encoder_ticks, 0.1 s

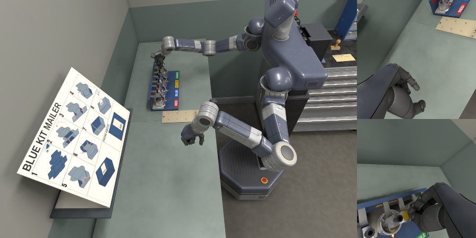R joints 27 68 -51 68 16 -99 63, 644 -292 158, 0 0 -100, 66 -75 0, 0, tips 17 44 122, 23 49 125, 4 44 119, -10 43 56, -22 42 51. L joints 78 87 -63 96 92 -96 -7, 419 373 241, -24 11 -97, -88 40 26, 12, tips 15 -27 124, 15 -65 125, 7 -43 74, -10 -40 66, -22 -39 60. Torso joints 590. Base. Camera 408 928 1074, 9 -64 -77, -100 -3 -9
2350,2818,1471,2820,2225,919,2765,0,17,44,122,23,49,125,4,44,119,-10,43,56,-22,42,51,2939,3034,1334,3144,3099,959,1973,12,15,-27,124,15,-65,125,7,-43,74,-10,-40,66,-22,-39,60,590,0,0,2048

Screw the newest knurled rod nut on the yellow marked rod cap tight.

2353,2818,1473,2814,2226,925,2759,0,17,55,117,21,41,122,5,45,120,-10,42,56,-21,41,51,2936,3035,1333,3143,3098,959,1975,12,15,-27,124,15,-66,125,6,-43,74,-10,-40,66,-21,-39,60,590,0,0,2048
